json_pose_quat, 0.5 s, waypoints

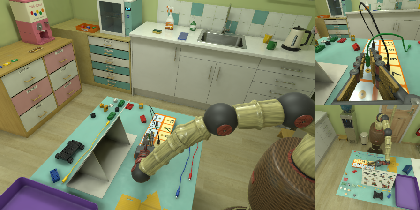R 757 -25 94, 25 -95 -20, -97 -26 1, 12. Base. Camera 486 689 887, 25 -76 -60, -93 -36 6
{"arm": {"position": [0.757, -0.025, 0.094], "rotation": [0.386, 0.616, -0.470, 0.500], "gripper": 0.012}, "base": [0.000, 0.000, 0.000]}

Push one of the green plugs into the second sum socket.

{"arm": {"position": [0.758, -0.028, 0.093], "rotation": [0.387, 0.615, -0.468, 0.504], "gripper": 0.000}}
